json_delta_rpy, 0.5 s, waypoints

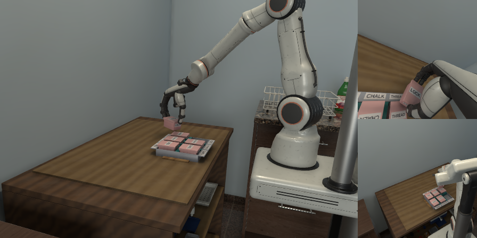R 596 -249 129, 7 -6 -100, 89 -44 9, 74, tips 21 16 177, 34 112 178, 9 112 178, -14 61 79, -31 60 72. Base. Camera 153 1012 459, 30 -92 -25, -95 -32 4

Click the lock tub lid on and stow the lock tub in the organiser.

{"arm": {"position": {"x": -144.7, "y": 28.8, "z": -0.2}, "rotation": {"roll": -1.7, "pitch": -3.3, "yaw": 27.4}, "grip": 0.43, "thumb": {"thumb_x": 1.0, "thumb_y": 16.9, "thumb_z": -1.1}, "index": {"index_x": -1.4, "index_y": -8.2, "index_z": -0.8}, "middle": {"middle_x": -0.3, "middle_y": -8.3, "middle_z": -1.8}, "ring": {"ring_x": -0.4, "ring_y": -0.3, "ring_z": 0.3}, "little": {"little_x": 0.9, "little_y": -0.4, "little_z": 0.3}}}
